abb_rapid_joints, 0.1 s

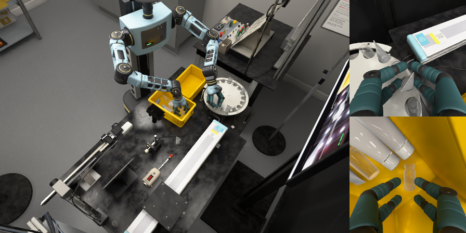R joints 93 29 -109 86 84 -59 -4, 574 -96 831, 27 12 -96, 41 88 22, 23, tips 19 -19 131, 19 20 131, -19 19 131, -19 -19 131. L joints 77 21 -77 72 46 -60 136, 704 70 928, 69 -13 -72, -18 -98 0, 4, tips 19 12 129, 19 -8 128, -19 -17 131, -19 18 131. Torso joints 635. Base. Camera 1170 -691 2110, -40 35 -85, 60 80 5
T_ROB_R: MoveAbsJ [93.3,29.2,-108.5,85.9,83.5,-59.1,-3.9], vmax, fine, tool0;
T_ROB_R: g_MoveTo 22.8;
T_ROB_R: Set_thumb [18.6,-19.4,131.3];
T_ROB_R: Set_index [18.6,19.5,131.1];
T_ROB_R: Set_middle [-18.6,19.5,130.8];
T_ROB_R: Set_ring [-18.6,-19.4,130.7];
T_ROB_L: MoveAbsJ [77.4,21.3,-76.8,72.4,46.2,-60.5,135.6], vmax, fine, tool0;
T_ROB_L: g_MoveTo 3.8;
T_ROB_L: Set_thumb [18.6,11.9,129.1];
T_ROB_L: Set_index [18.6,-8.1,127.7];
T_ROB_L: Set_middle [-18.6,-17.5,130.6];
T_ROB_L: Set_ring [-18.6,17.5,130.8];
Set_torso [635.1];
Set_base [0.0,0.0,0.0];

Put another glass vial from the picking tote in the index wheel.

T_ROB_R: MoveAbsJ [92.4,28.9,-108.7,85.3,82.8,-58.3,-3.8], vmax, fine, tool0;
T_ROB_R: g_MoveTo 23.3;
T_ROB_R: Set_thumb [18.6,-19.5,131.4];
T_ROB_R: Set_index [18.6,20.2,131.2];
T_ROB_R: Set_middle [-18.6,20.1,131.0];
T_ROB_R: Set_ring [-18.6,-19.9,130.9];
T_ROB_L: MoveAbsJ [77.3,21.2,-76.8,72.1,46.3,-60.4,135.4], vmax, fine, tool0;
T_ROB_L: Set_thumb [18.6,11.6,129.1];
T_ROB_L: Set_index [18.6,-8.6,127.7];
T_ROB_L: Set_middle [-18.6,-8.1,127.7];
T_ROB_L: Set_ring [-18.6,7.7,127.7];
